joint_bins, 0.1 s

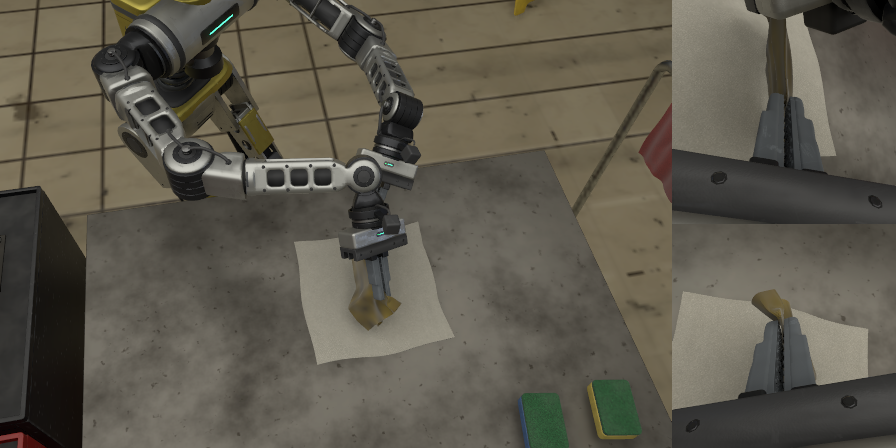R joints 95 25 -92 60 -132 82 56, 687 -279 990, 54 -48 -69, -40 -87 29, 3. L joints 76 -3 -56 52 -95 59 -14, 586 -164 989, 19 -79 -58, -86 -42 29, 3. Torso joints 346. Camera 886 -750 1986, -29 46 -84, 83 56 2

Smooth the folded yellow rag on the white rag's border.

125 121 127 119 126 122 128 12 127 128 129 120 131 128 117 12 128
